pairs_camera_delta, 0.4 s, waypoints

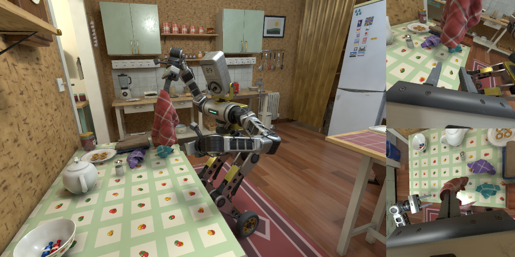R -141 -185 931, -26 96 -9, -48 -5 87, 2. L -28 83 822, -49 13 86, 84 -20 51, 42. Base. Camera 1268, -4 -95 -31

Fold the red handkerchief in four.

R: position x=-2 y=-1 z=+4 rotation rx=-4.0 ry=+17.4 rz=-0.9 grip=-2 | L: position x=+6 y=-7 z=+4 rotation rx=-0.2 ry=-3.4 rz=-1.2 | base forward=+0 left=+0 turn_left=+0.0
